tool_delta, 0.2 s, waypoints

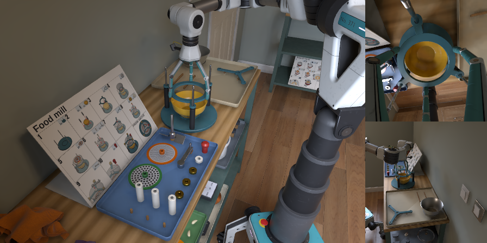R 32 588 978, 0 100 0, 91 0 41, 157, tips 0 -85 200, 74 43 200, -73 43 200. Base. Camera 717, 0 61 79, 100 -1 0

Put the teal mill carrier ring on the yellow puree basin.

R500500506500500500485t501509502i488492503m509494502 B500500500
